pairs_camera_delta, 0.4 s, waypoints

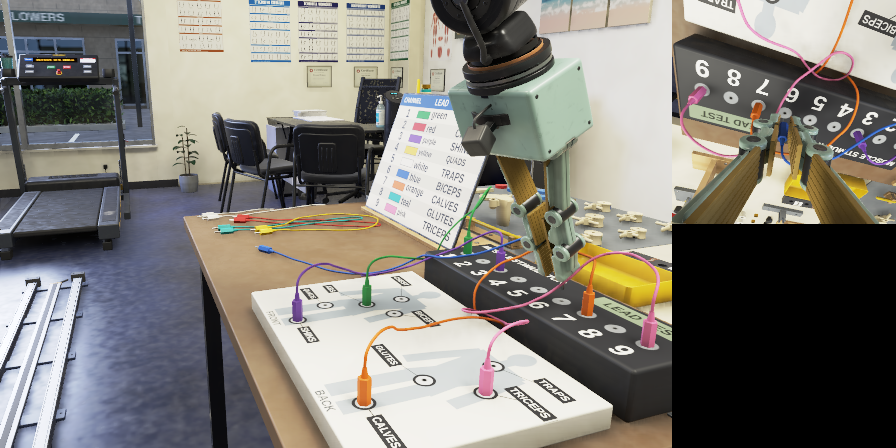R 270 41 692, 37 82 43, -50 -21 84, 12. Base. Camera 1117, 0 -97 -25

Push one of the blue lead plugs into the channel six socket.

position x=+0 y=+5 z=+2 rotation rx=-0.1 ry=-0.1 rz=+0.3 grip=-12 | base forward=+0 left=+0 turn_left=+0.0
